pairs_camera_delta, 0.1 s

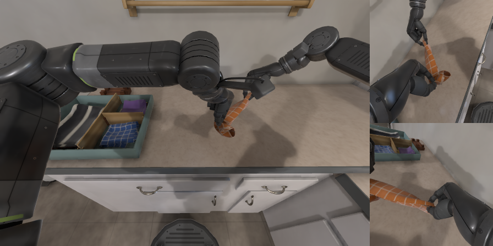R 254 -107 493, -20 81 55, -66 -53 54, 0, tips 14 40 123, 19 53 125, 7 45 62, -10 43 56, -22 42 51. L 110 -6 389, 6 75 66, -60 56 -58, 0, tips 16 -41 123, 17 -55 124, 7 -45 63, -11 -43 56, -22 -42 51. Base. Head 0 42. Camera 435, 0 -72 -69

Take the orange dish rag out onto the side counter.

R: position x=-1 y=+1 z=+1 rotation rx=-0.1 ry=-0.8 rz=-0.7 thumb thumb_x=+2 thumb_y=+14 thumb_z=-5 index index_x=+0 index_y=-13 index_z=-6 middle middle_x=+0 middle_y=+0 middle_z=+0 ring ring_x=+0 ring_y=+0 ring_z=+0 little little_x=+1 little_y=-1 little_z=+0 | L: position x=+1 y=+1 z=+1 rotation rx=+0.4 ry=+5.4 rz=+5.9 thumb thumb_x=+1 thumb_y=-13 thumb_z=-5 index index_x=+2 index_y=+12 index_z=-5 middle middle_x=+0 middle_y=+0 middle_z=+0 ring ring_x=+0 ring_y=+0 ring_z=+0 little little_x=+0 little_y=+0 little_z=+0 | base forward=+0 left=+0 turn_left=+0.0
